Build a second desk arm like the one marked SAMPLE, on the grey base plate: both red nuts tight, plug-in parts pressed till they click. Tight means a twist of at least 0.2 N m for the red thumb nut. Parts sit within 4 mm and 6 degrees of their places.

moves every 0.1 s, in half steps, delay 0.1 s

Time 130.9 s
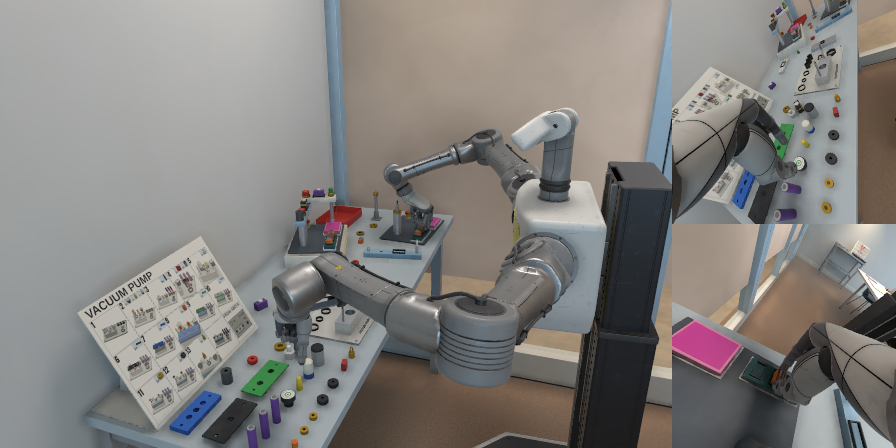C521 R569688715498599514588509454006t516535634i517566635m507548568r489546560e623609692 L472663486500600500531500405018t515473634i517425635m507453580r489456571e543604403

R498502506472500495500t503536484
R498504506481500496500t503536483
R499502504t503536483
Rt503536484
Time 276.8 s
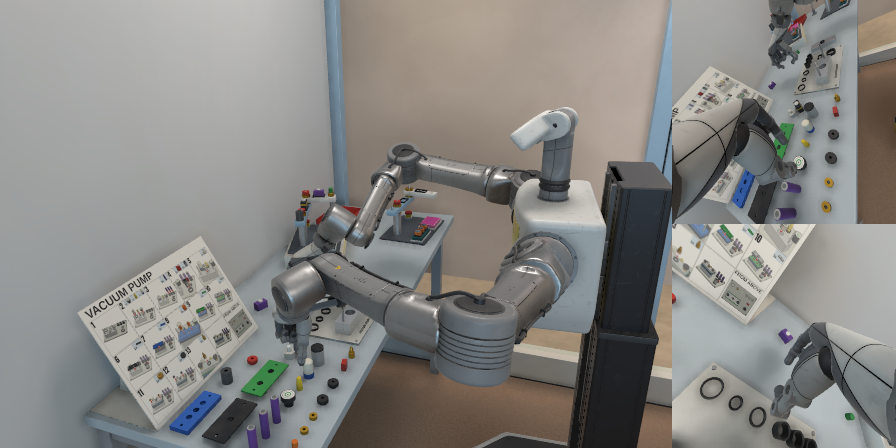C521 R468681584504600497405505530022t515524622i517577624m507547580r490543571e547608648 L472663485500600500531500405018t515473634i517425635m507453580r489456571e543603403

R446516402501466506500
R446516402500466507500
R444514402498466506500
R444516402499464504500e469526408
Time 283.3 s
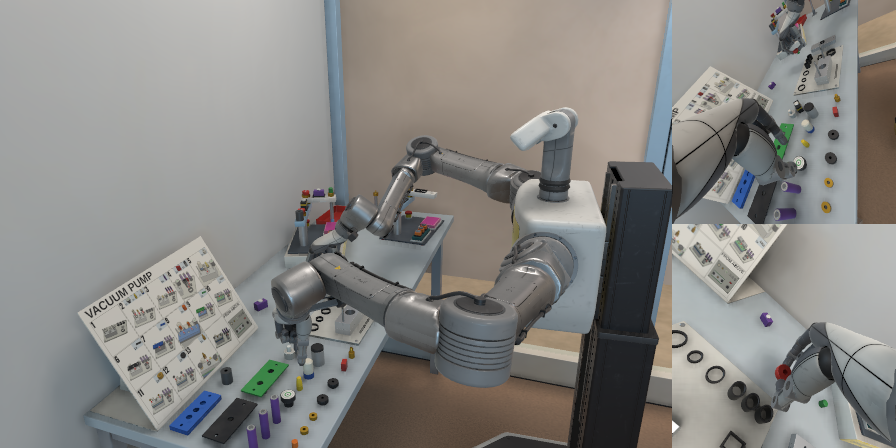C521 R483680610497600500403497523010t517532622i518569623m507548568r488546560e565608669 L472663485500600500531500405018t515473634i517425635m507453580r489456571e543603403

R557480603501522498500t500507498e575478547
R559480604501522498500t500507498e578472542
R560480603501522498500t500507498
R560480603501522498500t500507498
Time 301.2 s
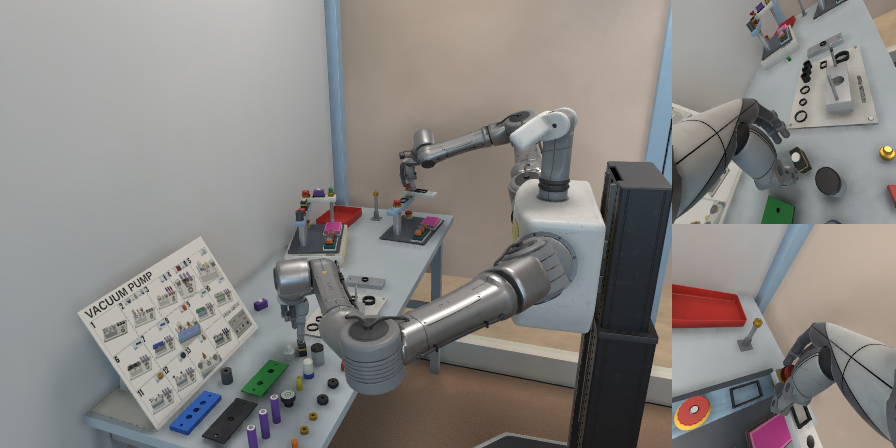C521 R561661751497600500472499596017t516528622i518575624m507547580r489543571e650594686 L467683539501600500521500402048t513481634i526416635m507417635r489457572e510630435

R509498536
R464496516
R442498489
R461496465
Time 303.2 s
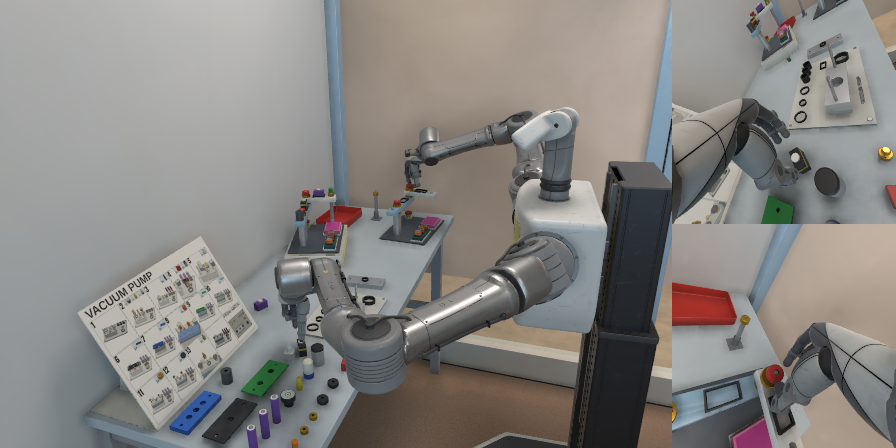C521 R565661757497600500472500596017t516527623i518573623m507547580r489543571e649595686 L468683539500600500521500402048t513481634i526416635m507417635r489457572e510630435

R495496458
R538496477
R560496505
R544498531
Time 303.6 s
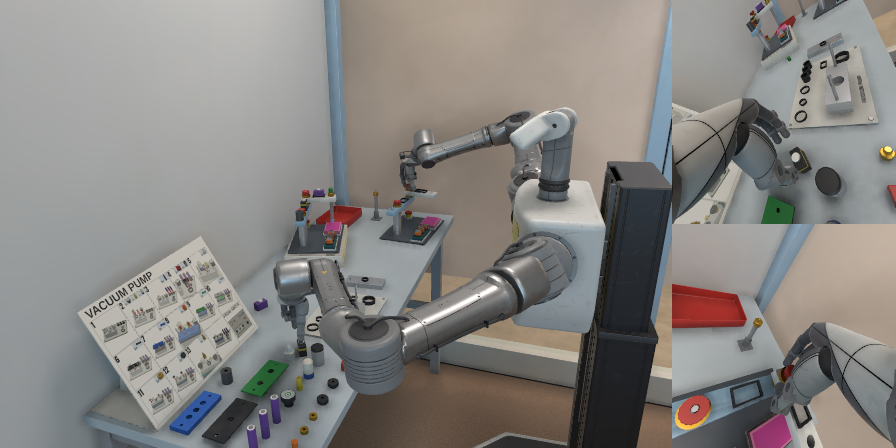C521 R560661751498600500472499596016t516528622i518573624m507547580r489543571e650594686 L467683539501600500521500402048t513481634i526416635m507417635r489457572e510630435

R509498536i500493498
R466498518
R444498490i500500499
R461496465i500501500
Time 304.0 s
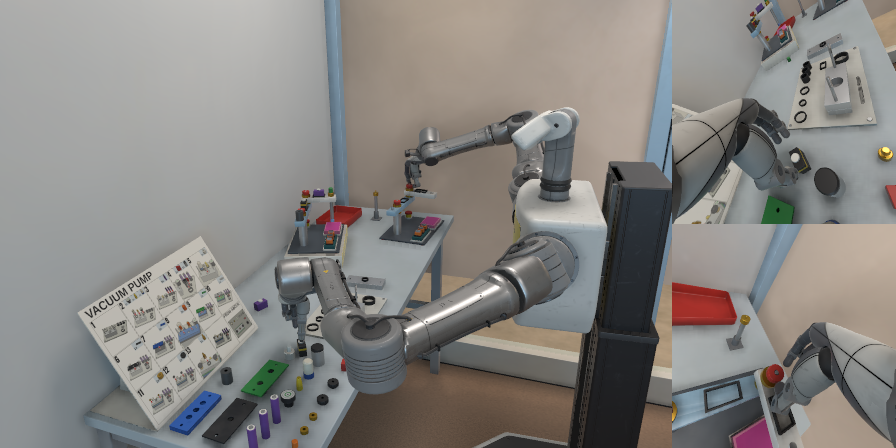C521 R565661757497600500472500596017t516527623i518573624m507547580r489543571e649595686 L468683539500600500521500402048t513481634i526416635m507417635r489457572e510630435

R495498458
R538496477
R559496507
R544498531
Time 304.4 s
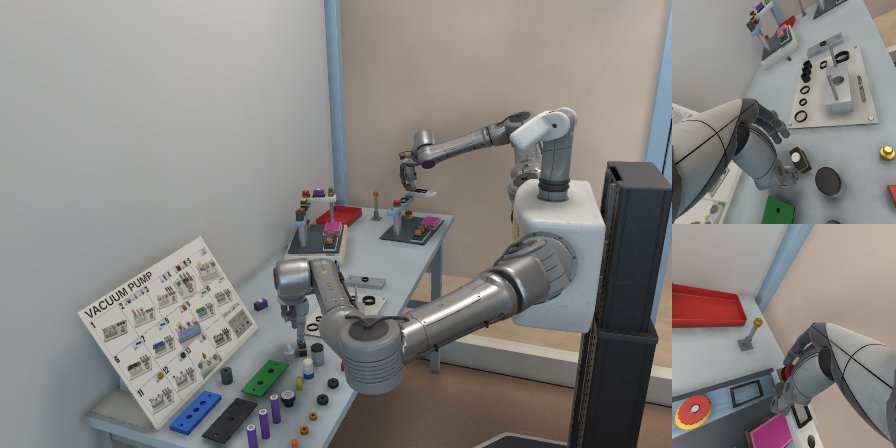C521 R561661750497600500472499596017t516528622i518576624m507547580r489543571e650594686 L467683539501600500521500402048t513481634i526416635m507417635r489457572e510630435

R509498536i500493499
R466496518
R441498493i500499500
R454496485
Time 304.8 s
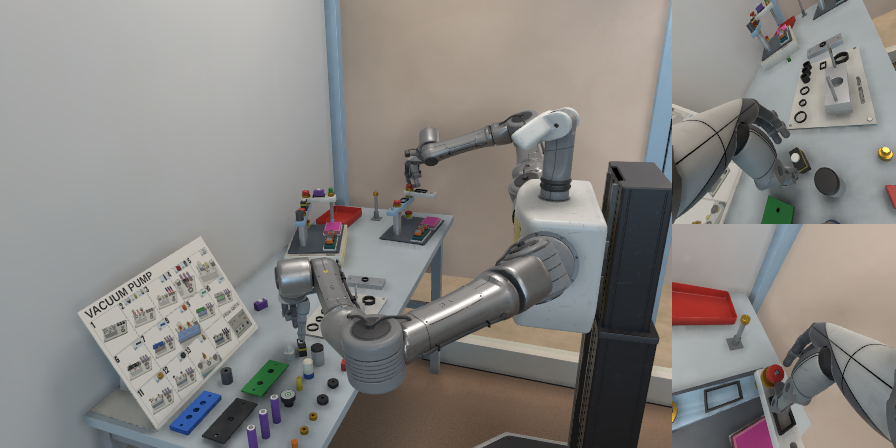C521 R565661757498600500472500596017t516527623i518573624m507547580r489543571e649595686 L468683539500600500521500402048t513481634i526416635m507417635r489457572e510630435

R480498494
hold
hold
hold
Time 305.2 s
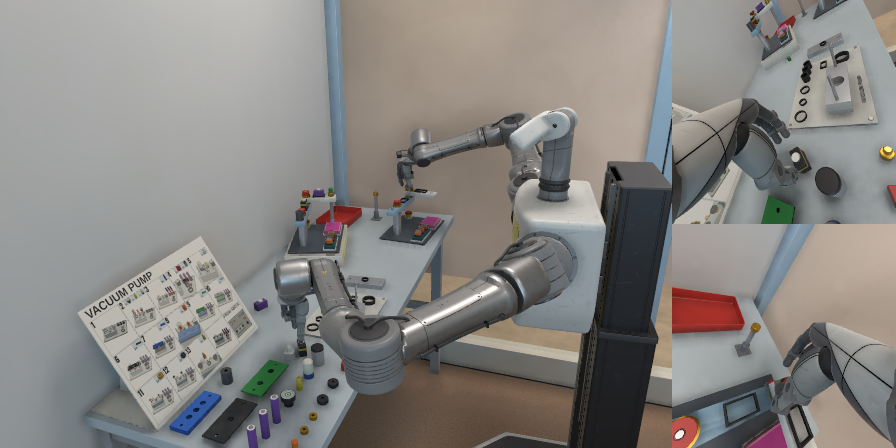C521 R558661755498600500472499596016t516528622i518573624m507547580r489543571e645596687 L468683539501600500521500402048t513481634i526416635m507417635r489457572e510630435

hold
R508496479
R517496461
R542496475
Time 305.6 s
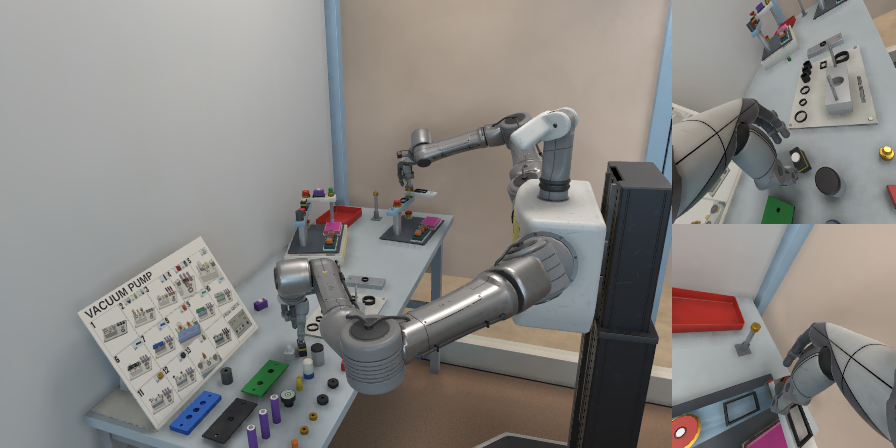C521 R559661754498600500472499596016t516528622i518573624m507547580r489543571e646596687 L467683539501600500521500402048t513481634i526416635m507417635r489457572e510630435

R555496504
R543500530
R509500536i500493498
R467498519
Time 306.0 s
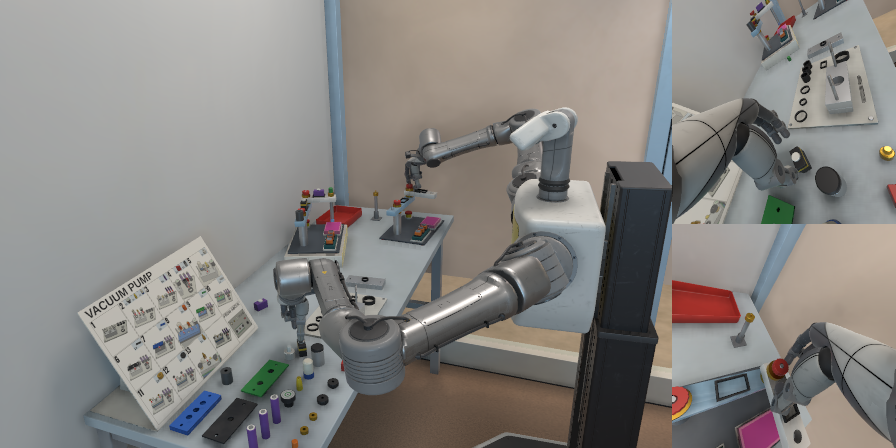C521 R566661753498600500472499596018t516528622i518577625m507547580r489543571e653594685 L467683539501600500521500402048t513481634i526416635m507417635r489457572e510630435

R442498492i499500500
R461496465i500501500
R495496458t501505499
R538496477
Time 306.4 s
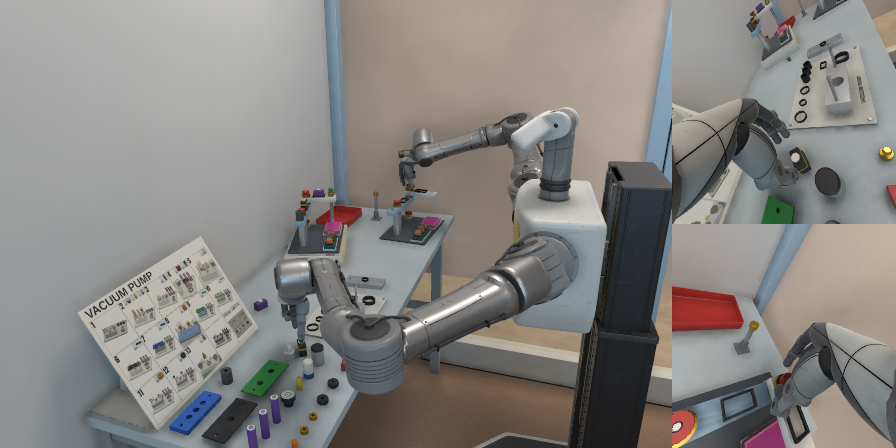C521 R559661754497600500472500596017t516527623i517573624m507547580r489543571e647596687 L467683539501600500521500402048t513481634i526416635m507417635r489457572e510630435

R558496504
R543498530
R511498537i500493499
R466498518t500499500
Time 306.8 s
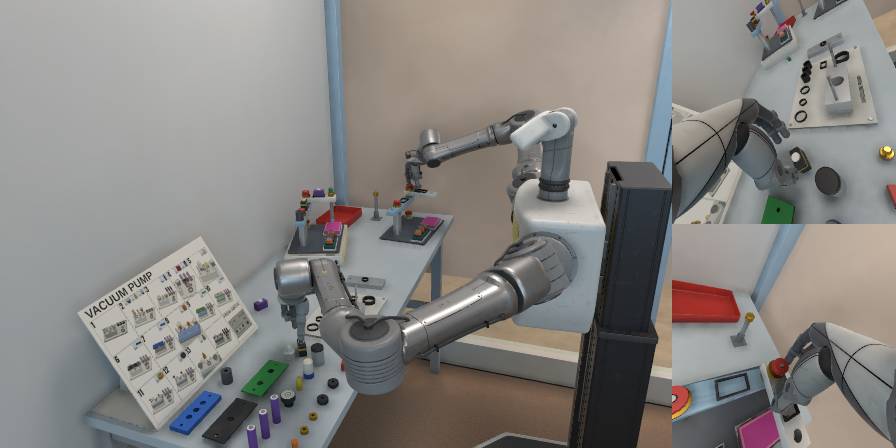C521 R566661753498600500472499596018t516529622i518578624m507547580r489543571e653594685 L468683539501600500521500402048t513481634i526416635m507417635r489457572e510630435

R444500490i500499500e452506513
R461498465t500501500e477500506
R494494459t501505500i500501500
R539498479t500502500
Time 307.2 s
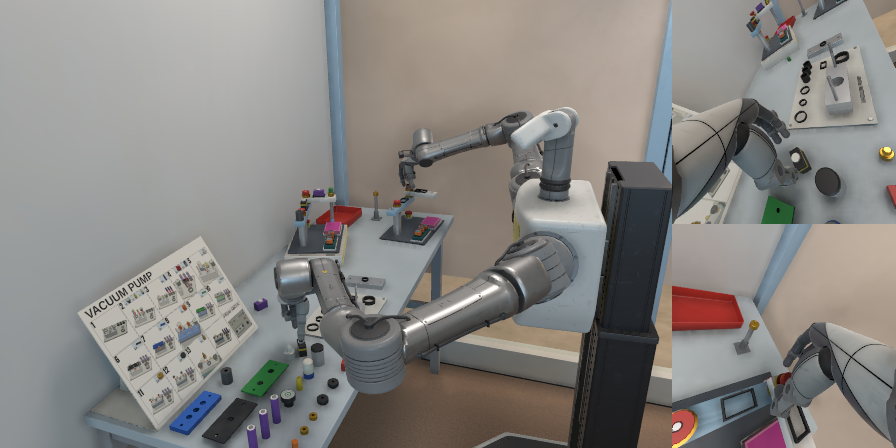C521 R559661754497600500472499596018t516526622i518573624m507547580r489543571e647595687 L467683539501600500521500402048t513481634i526416635m507417635r489457572e510630435

R560494505
R543498530
R509498536i499493498
R466498518
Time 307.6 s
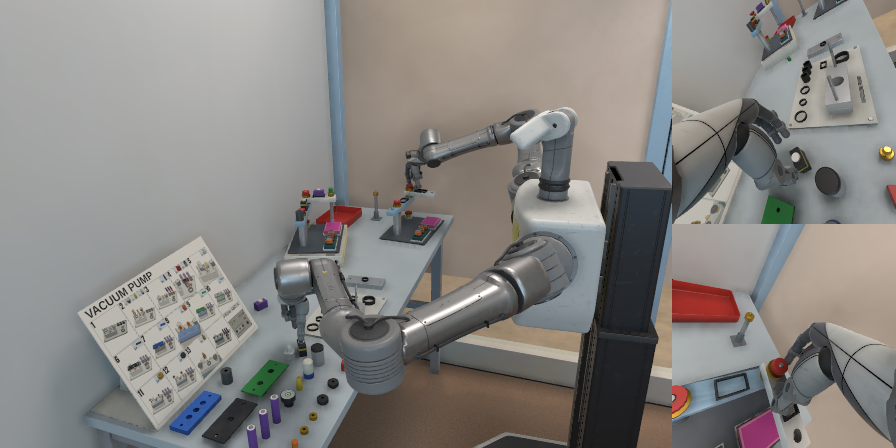C521 R567661754497600500472499596017t516528622i518575624m507547580r489543571e653594685 L468683539500600500521500402048t513481634i526416635m507417635r489457572e510630435

R444498490i500499500
R461496465
R495496458t501505499
R538496477t500502500
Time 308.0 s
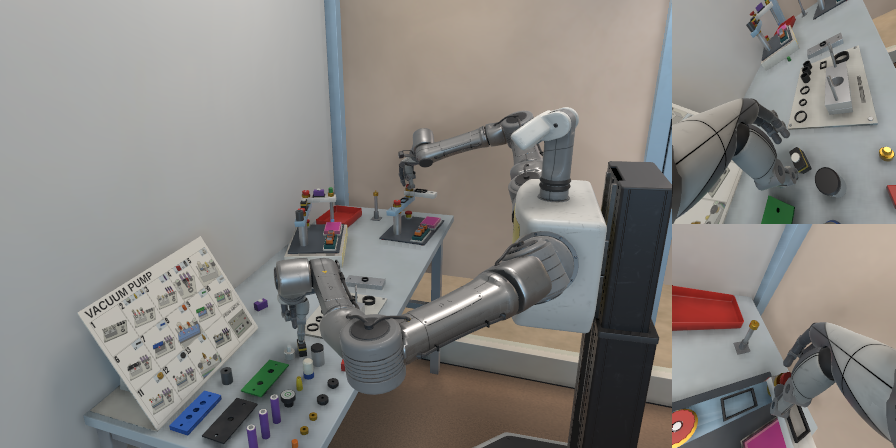C521 R559661754498600500472500596017t516527622i518573623m507547580r489543571e647595687 L467683539501600500521500402048t513481634i526416635m507417635r489457572e510630435

R560496505
R544498531
R509498536i500493498
R466496518
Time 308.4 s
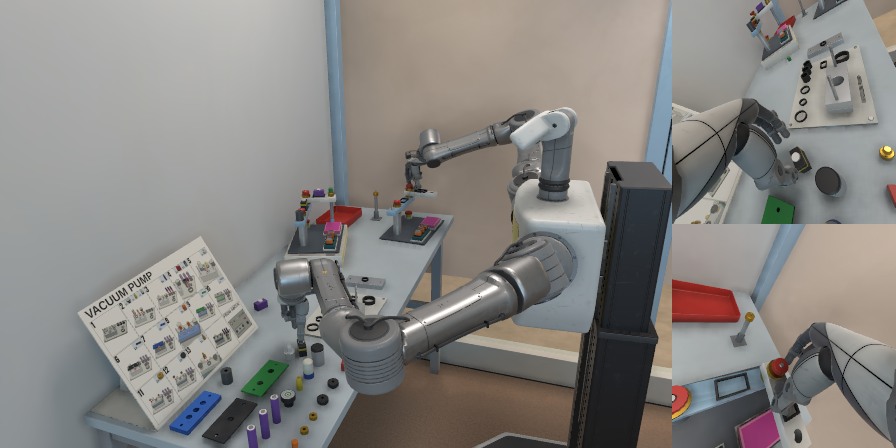C521 R567661754498600500472499596016t516529622i517575624m507547580r489543571e653594685 L468683539500600500521500402048t513481634i526416635m506417635r489457572e510630435

R444498490i499500500
R461496465i500501500
R492498458t501505499
R538496477
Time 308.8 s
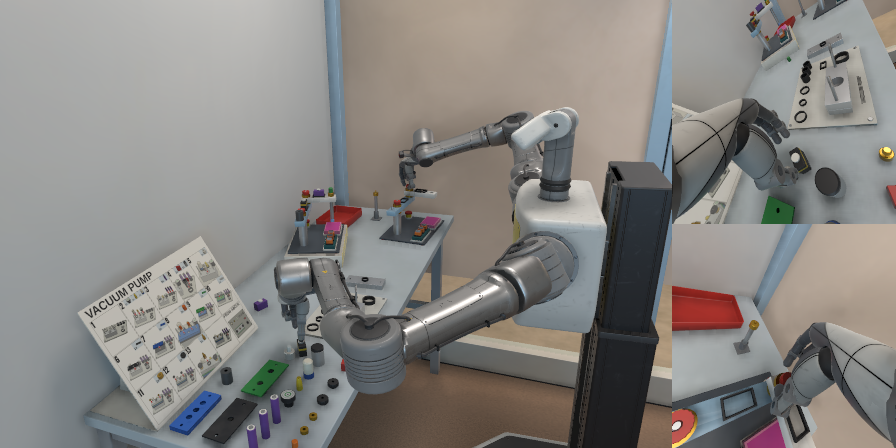C521 R559661754498600500472500596017t516527623i517573623m507547580r489543571e647595687 L467683539501600500521500402048t513481634i526416635m507417635r489457572e510630435

R560496505
R546498532i499498500
R517498541i499494499
R470496518i500496500
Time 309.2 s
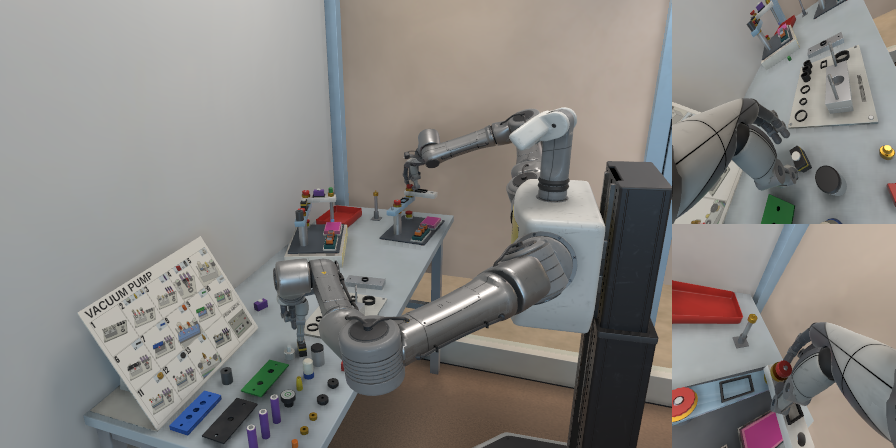C521 R566661753498600500472499596017t516529622i518576624m507547580r489543571e652594685 L467683538501600500521500402048t513481634i526416635m507417635r489457572e510630435

R445496491500500500500i500499500
R470492479t500501500
R505490482t501506499
R522488489
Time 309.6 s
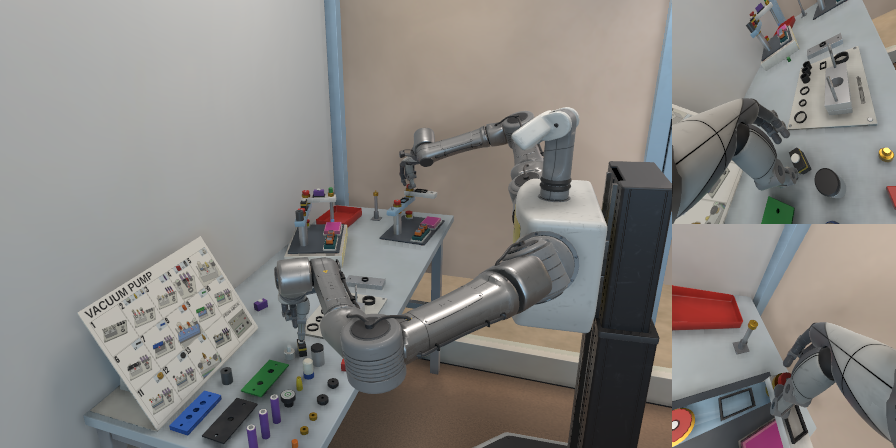C521 R561661755498600500472500596018t516526623i518573624m507547580r489543571e647595687 L468683539501600500521500402048t513481634i526416635m507417635r489457572e510630435

R516486494t500501500
R504490498
hold
R499496497
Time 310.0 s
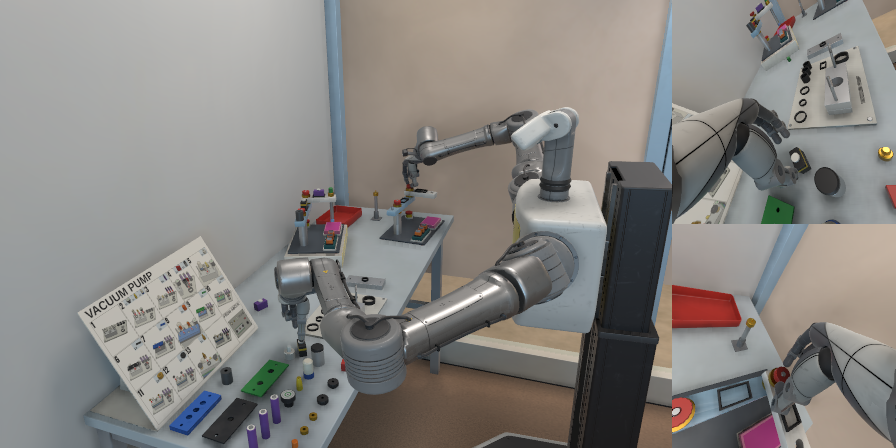C521 R563659754497600500472499596015t516529622i518573624m507547580r489543571e650594686 L468683539500600500521500402048t513481634i526416635m507417635r489457572e510630435

hold
hold
hold
Ri500501500
